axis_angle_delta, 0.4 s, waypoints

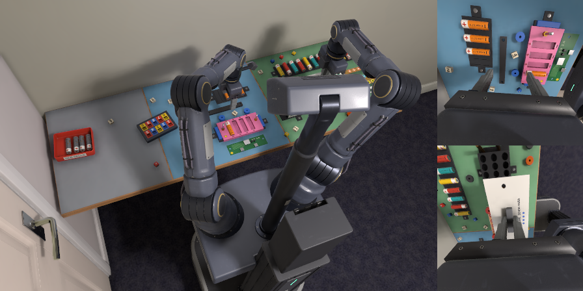R 372 -382 197, 0 0 -100, -100 0 0, 13. L 467 -44 98, -1 0 -100, -100 0 1, 74. Base. Camera -326 335 1202, 47 -21 -86, -35 -94 4

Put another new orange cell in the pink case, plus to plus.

right position: 0.0 0.0 0.0; gripper: 0.0
left position: 8.5 -2.5 -1.9; rotation: -0.07 -0.97 0.25 0.3
base: 0.0 0.0 0.0
